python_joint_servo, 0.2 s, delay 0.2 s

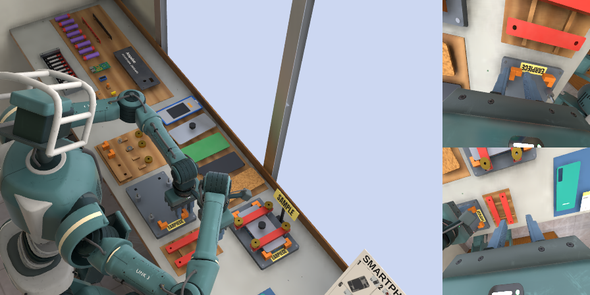R joints 124 73 -104 121 -72 101 -130, 353 -311 181, 1 -1 -100, -2 -100 1, 40. L joints 85 -8 -90 84 84 -90 1, 365 -132 30, 0 0 -100, -100 2 0, 31. Torso joints 368. Base. Camera -154 -991 1545, 39 51 -77, 84 -55 5
right.servo_j([2.168, 1.266, -1.819, 2.114, -1.262, 1.758, -2.272])
right.gripper.move(0.040)
left.servo_j([1.475, -0.133, -1.574, 1.466, 1.474, -1.571, 0.011])
left.gripper.move(0.031)
torso.move(0.368)
base.move(0.000, 0.000, 0.000)

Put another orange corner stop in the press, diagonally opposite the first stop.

left.servo_j([1.520, 0.096, -1.513, 1.775, 1.531, -1.637, -0.296])
left.gripper.move(0.033)
